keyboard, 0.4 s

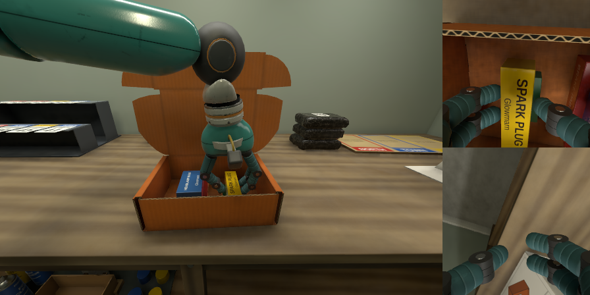R 463 84 141, 23 97 11, -43 -1 90, 16, tips 0 -16 143, 12 17 145, -12 17 145. L 24 195 259, 12 98 14, -99 13 -4, 29, tips 0 25 145, 12 -21 146, -12 -21 146. Base. Head -2 23. Camera 1055, 0 38 92, 100 0 0

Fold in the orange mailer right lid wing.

R> a2 w2 q1 j1 z7 thumb 0 -11 5 index 0 7 3 middle 0 8 3 L> r3 z5 thumb 0 2 0 index 0 -3 0 middle 0 -3 0
